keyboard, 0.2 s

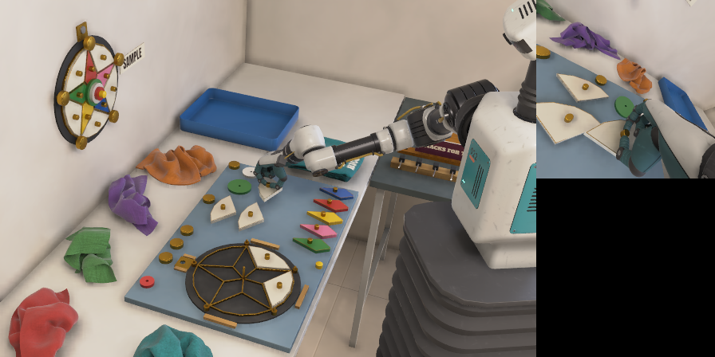R 59 1070 1563, -3 100 1, -81 -3 59, 2, tips 18 34 106, 19 57 108, 7 43 67, -10 40 59, -21 40 54. Base. Camera 1938, 3 55 83, 100 -5 0

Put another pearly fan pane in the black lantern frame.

> a6 r8 s38 q8 j1 x2 middle 0 0 -2 ring 0 1 -2 little 0 1 -2
